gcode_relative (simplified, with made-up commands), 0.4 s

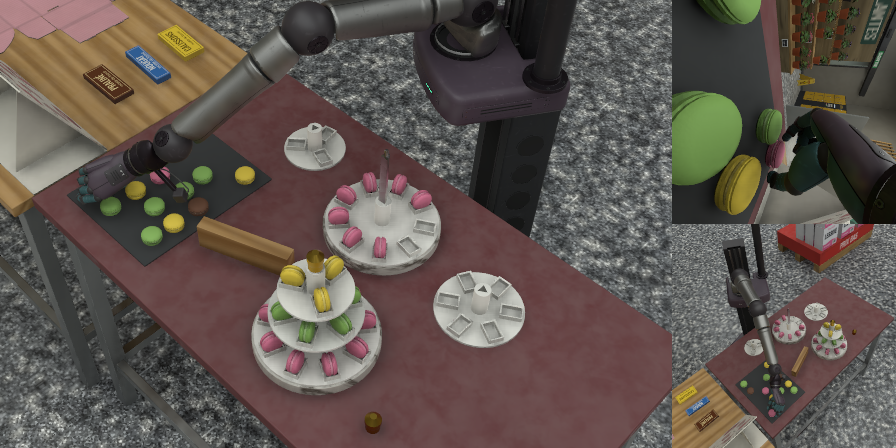R 862 52 28, 44 -63 -64, 82 58 0, 32, tips 15 14 124, 15 79 125, 7 44 74, -10 40 66, -22 39 59. Base. Camera 665 1454 1439, -15 -64 -75, -98 22 1

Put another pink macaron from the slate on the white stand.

G91 G1 X0.1 Y0.1 Z-0.7 A0.0 B0.0 C0.0 S31.9
